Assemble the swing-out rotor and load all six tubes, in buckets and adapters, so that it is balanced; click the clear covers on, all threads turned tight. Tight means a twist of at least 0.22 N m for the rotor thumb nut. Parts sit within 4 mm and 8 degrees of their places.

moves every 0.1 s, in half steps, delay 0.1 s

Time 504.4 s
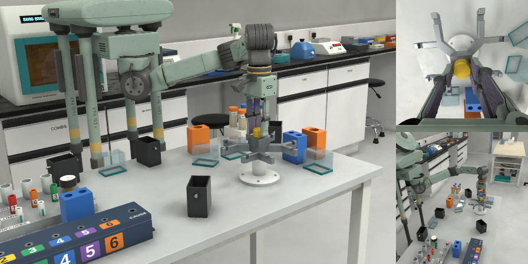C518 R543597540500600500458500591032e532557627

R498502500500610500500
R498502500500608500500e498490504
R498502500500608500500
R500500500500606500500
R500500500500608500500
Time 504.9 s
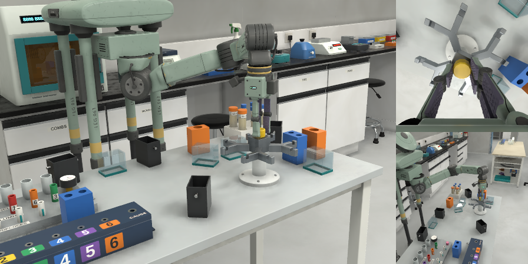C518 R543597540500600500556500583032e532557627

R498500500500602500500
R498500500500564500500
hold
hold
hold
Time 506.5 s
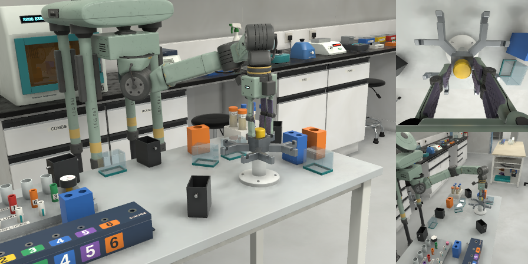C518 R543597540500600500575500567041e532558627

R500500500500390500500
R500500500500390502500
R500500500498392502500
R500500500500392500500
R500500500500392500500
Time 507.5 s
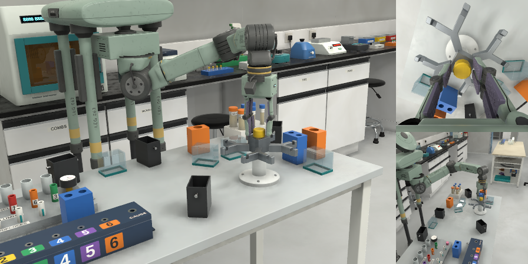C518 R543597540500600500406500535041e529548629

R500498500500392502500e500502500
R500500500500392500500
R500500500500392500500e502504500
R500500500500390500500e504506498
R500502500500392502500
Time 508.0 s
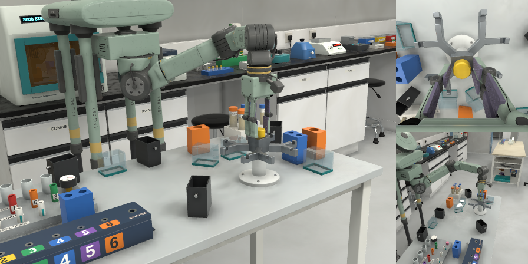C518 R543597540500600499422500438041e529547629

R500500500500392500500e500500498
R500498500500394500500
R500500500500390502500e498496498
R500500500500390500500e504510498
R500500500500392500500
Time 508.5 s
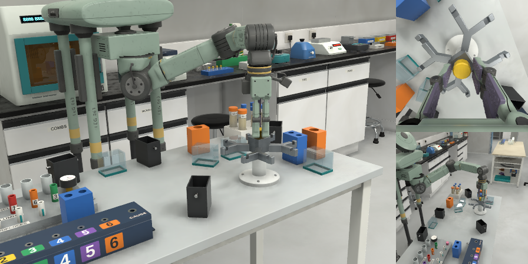C518 R543597540500600499512499401041e528546629

R500502500502392502500
R500498500502390502500
R500500500500390500500
R500500500500416500460
R500502500500460500500
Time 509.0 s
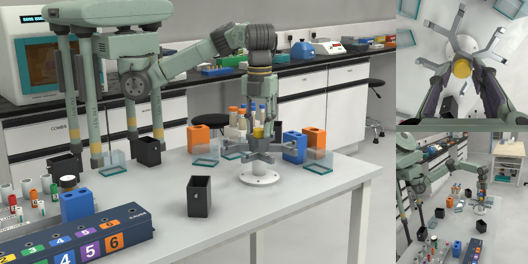C518 R543597540500600500591500459041e527543629

hold
hold
R500500500500524500500
R500500500500568500500
R500500500500600500500
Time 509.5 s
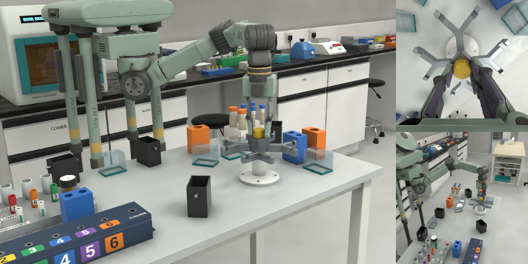C518 R543597540500600500595500470032e527543629

R500500500500610500500
R500500500498610500500
R500500500498608500500
R500500500498606500500
R500500500498608500500
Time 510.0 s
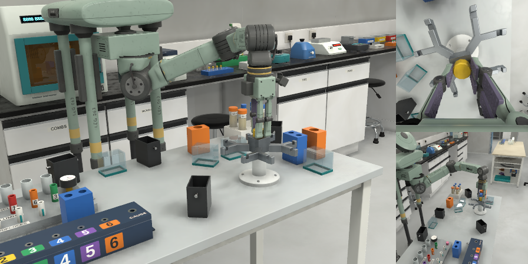C518 R543597540500600500526500404032e529548629

R500500500498608500500
R500500500498610500500
R500500500498610500500
R500500500498610500500e508526499
R500500500498610500500
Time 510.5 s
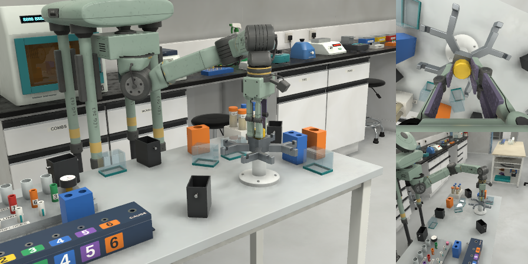C518 R543597540500600500432500427032e531553628

R500500500498610500500
R500500500498610500500
R500500500498608500500
R500500500498610500500e500494502
R500500500498608500500
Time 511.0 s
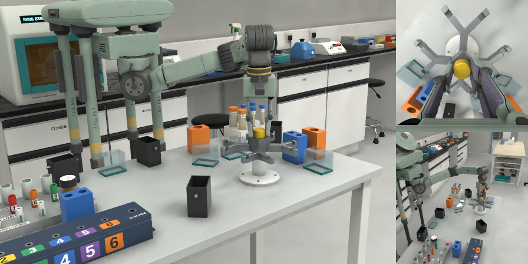C518 R543597540500600500402500522032e532558627

R500500500500608500500
R500498500500608500500
R500498500500608500500e500496502
R500498500500610500500e496482504
R500498500500608500500
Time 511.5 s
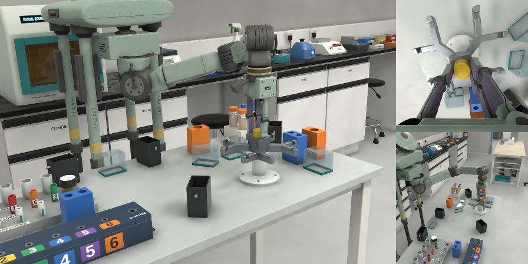C518 R543597540500600500468500595032e532558627

R500498500500610500500
R498498500500608500500
R498498500500610500500e498492502
R500498500500608500500
R500498500500608500500e500500500
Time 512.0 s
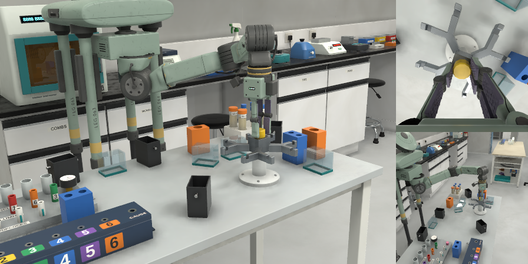C518 R543597540500600500564500576032e532558627

R500498500500584500500
R500498500500540500500
hold
hold
hold
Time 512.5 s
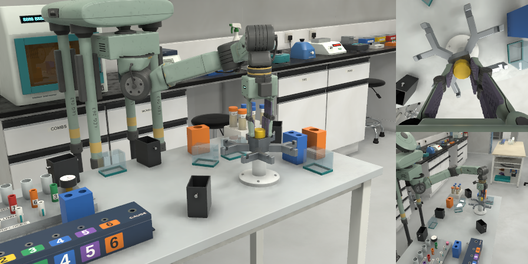C518 R543597540500600500596500527032e532558627

hold
hold
R500496500
hold
hold
R500496500500500500510
R500496500500500500509
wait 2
R500502502500478500500
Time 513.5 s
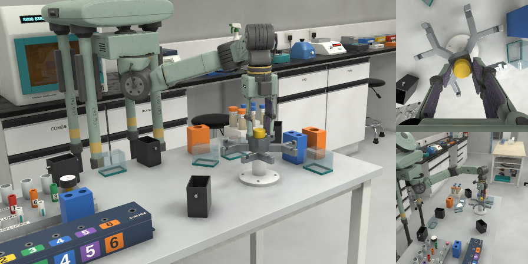C518 R543597540500600500596500528041e532558627

R500500502500436500500
R500500500500408500500
R500500500500400500500
R500500500500402500500
R500500500500400500500
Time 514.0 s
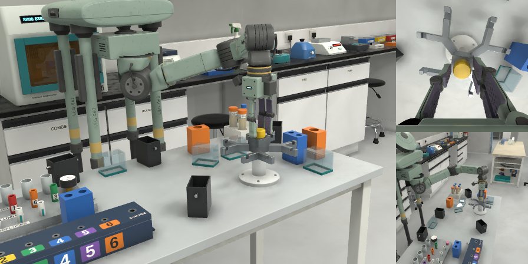C518 R543597540500600500564500577041e532556628

R500500500500398502500
R500500500500400502500
R500500500500400500500
R500500500500400500500
R500498500500398500500
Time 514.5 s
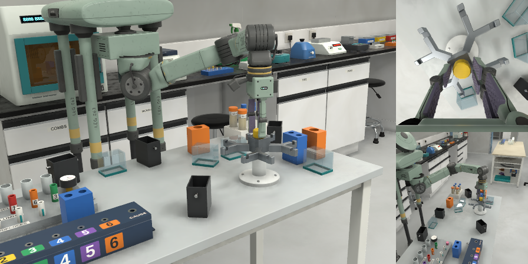C518 R543597540500600500474500597041e530552628

R500500500500398500500
R500500500500398500500e490474503
R498500500500400500500e494484501
R500498500500400500500e500502500
R500500500500400502500
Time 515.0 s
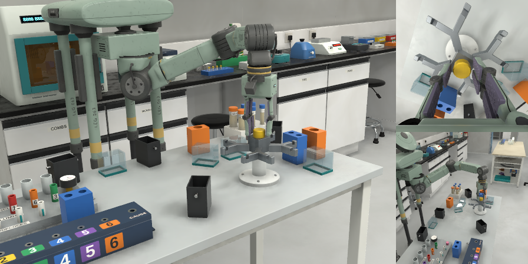C518 R543597540500600500406500534041e529547629

R500500500500400502500e500498500
R500500500500400500500e502504500
R500502500500400500500
R500500500500400500500e500498500
R500498500500422500460e506512499
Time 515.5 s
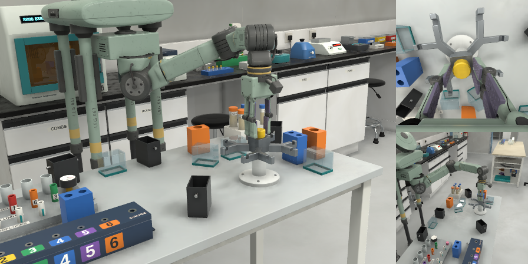C518 R543597540500600499418499443041e528547629

R500502500500462500500
hold
hold
R498500500500524500500
R498500500500564500500
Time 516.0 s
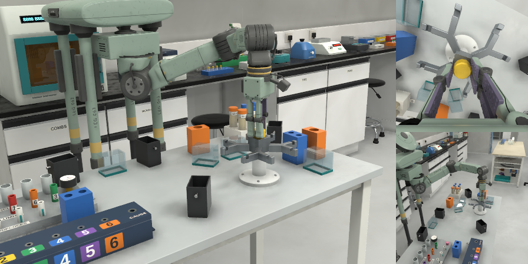C518 R543597540500600500443500418032e529548629

R498500500500592500500
R498500500500602500500
R498500500500604500500
R498500500500602500500
R498500500500602500500
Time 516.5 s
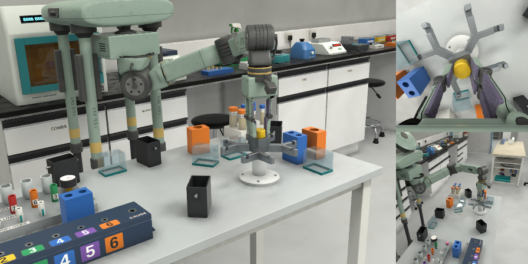C518 R543597540500600500402500482032e531552628

R498500500500602500500
R498500500500606500500
R498500500500602500500
R498500500500604500500
R498500502498602500500
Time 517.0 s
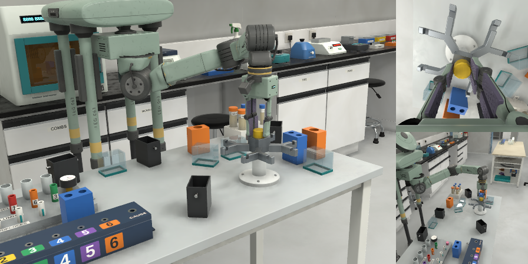C518 R543597540499600500430500571032e532557627

R498500502498600500500e502504502
R498500502498602500500e498488506
R498500502498602500500
R498500502498602500500
R500500502498590500500
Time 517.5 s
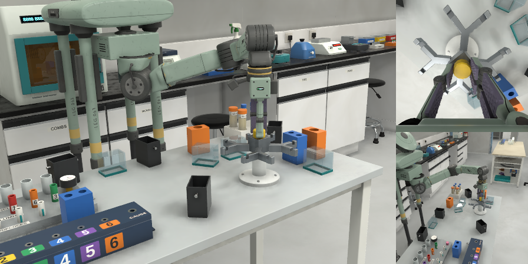C518 R543597540500600500516500599032e532557627

R500500502498564500500
R500500500498548500500
R500500500500542500500
R500500500500532500500
R500500500500518500500
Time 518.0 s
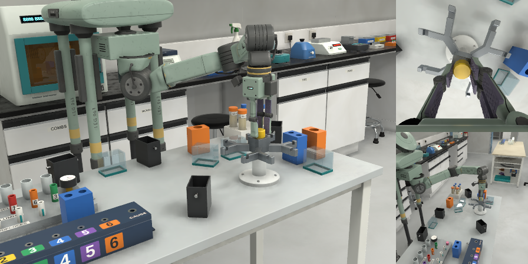C518 R543597540500600500567501574032e532559627

hold
hold
R500500498500506500512
hold
hold
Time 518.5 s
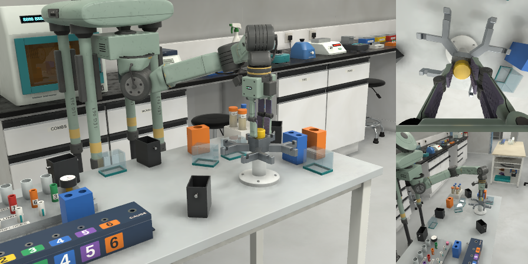C518 R542597540499600500572501570034e532559627

hold
hold
hold
R500486502
R500462502
R483440509
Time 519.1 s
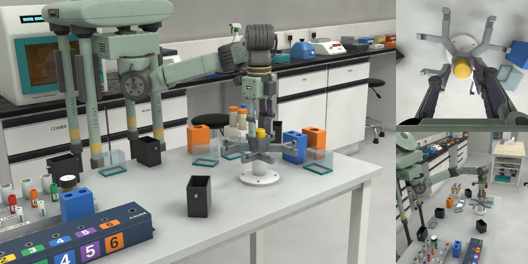C518 R543596540499600500573501569044e532559627

R454428520500502500500
R427448536
R408490546500502500500
R397520552500504500518
R393532553
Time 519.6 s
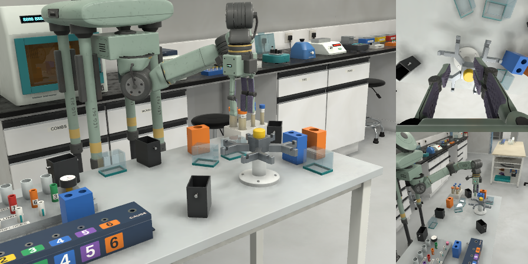C518 R528584547500600499574500568044e531552633

R393534553502502502500
R393534553502502502500
R393534551502502502500
R391534553502504502500
R391534555
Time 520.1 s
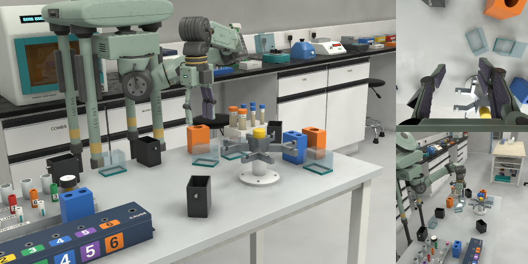C518 R499592561501600499575500566062e533554642

R393534553502502502500e498490498
R391534553e495484488
R398532550502502502500e494486477
R412528543e494490471
R433522533500502504500e494490477
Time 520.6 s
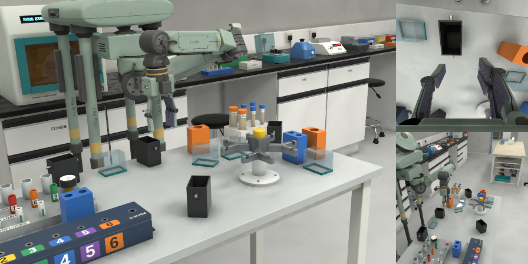C518 R470601575502600500577499564062e531550639

R462512519500502504500
R483506509
hold
hold
hold
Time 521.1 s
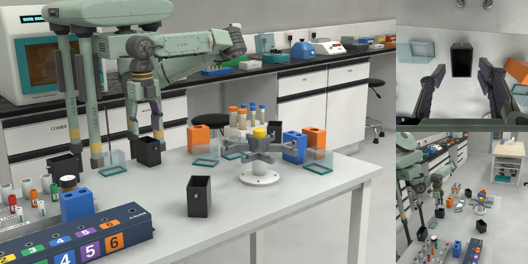C518 R460604580500600500578500563062e531549636

hold
hold
hold
R500502498
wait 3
R500520500
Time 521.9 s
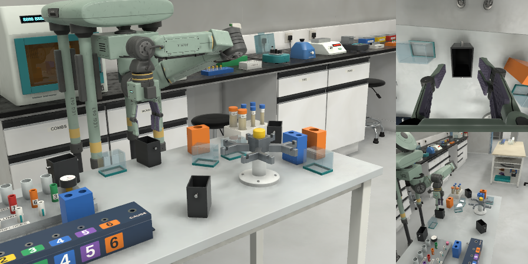C518 R460605579500600500578500563062e531549636

R500542500
R500550500
R500544500
R500526500
hold
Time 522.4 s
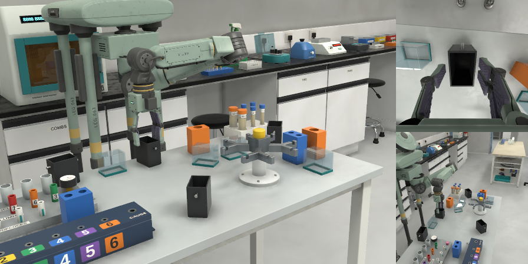C518 R460614579500600500578500563062e532553634

hold
R500498500500500500473
R500500500
hold
hold
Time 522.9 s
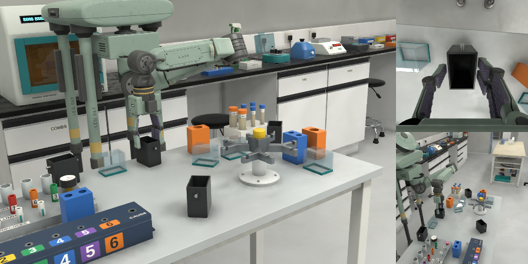C518 R460615579500600500578500563056e532553634

hold
hold
hold
hold
hold
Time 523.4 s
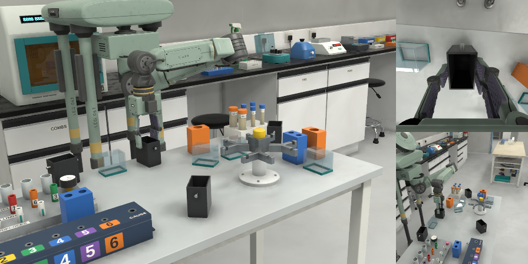C518 R460615579500600500578500563047e532553634

hold
R504478498500496500500
R514454495500490500500
R541438487500470498500
R570432478500448498500
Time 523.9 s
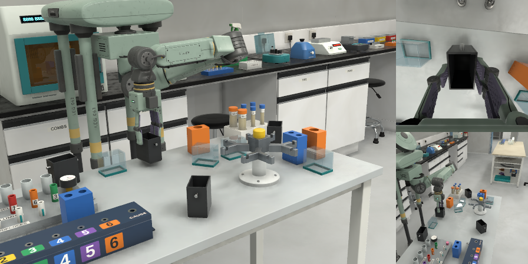C518 R461611579500600500576500565047e532551636

R589442469500438500500
R599456466500438500500
R605464465500436500500e499502532
R607464465500436498500e502508520
R605466465500436498500
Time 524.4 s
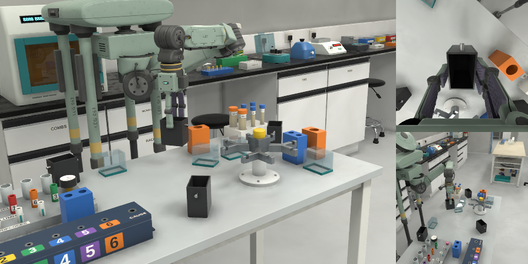C518 R485596571499600500530500595047e530547649

R605466465500438498500
R605464465498436498500
R601466466498438498500
R603472464500438496500
R593482468500446498500
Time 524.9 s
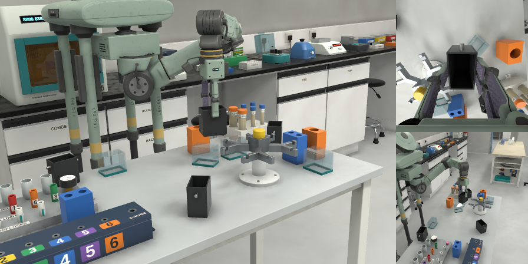C518 R514586562499600500470499595047e528543650

R568502476498462498500
R539520485498480498500
R517518493500492498500
hold
hold
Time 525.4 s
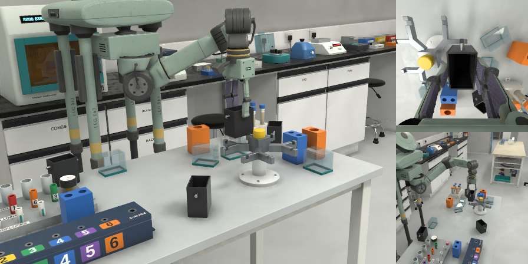C518 R530587557500600500443500582047e528543646

hold
R500510500498500500500
R500524500
R500536500
R500544500
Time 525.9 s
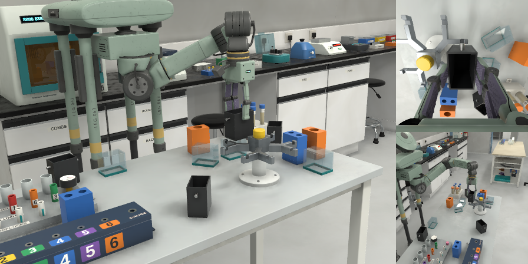C518 R530590557500600499443500582047e529544647

R498556500
R498566500
R500550500
R500528502
R500512500
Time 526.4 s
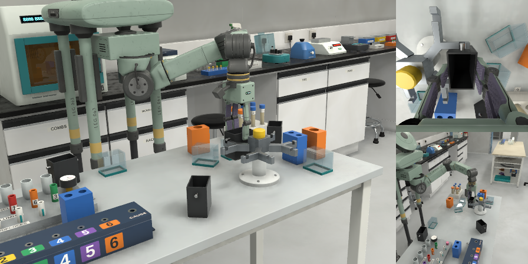C518 R530605557500600500443500582047e532550648

hold
hold
R500504500500500500512
hold
hold
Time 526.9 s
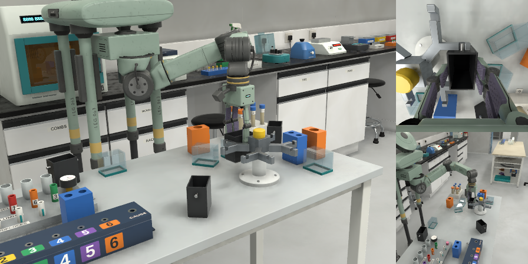C518 R530606557500600499443501582052e532551648

hold
R500484500
R500460500
R494430500
R482404499
